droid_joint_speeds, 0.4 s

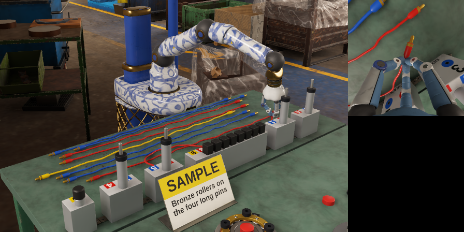R joints -2 54 15 57 2 73 -14, 636 150 65, -10 23 -97, 91 41 0, 0, tips 0 -11 146, 5 3 148, -5 3 144. Torso joints 505. Base. Camera 1660 -1143 764, -73 55 -40, 60 80 -1

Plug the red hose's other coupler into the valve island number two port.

[0.15, -0.34, -0.10, 0.48, 0.16, -0.23, 0.41, 0.83, 0.000, 0.000, 0.000, 0.000, 0.000, 0.000, 0.000, 0.000, 0.000, 0.000, 0.000, 0.000, 0.000]
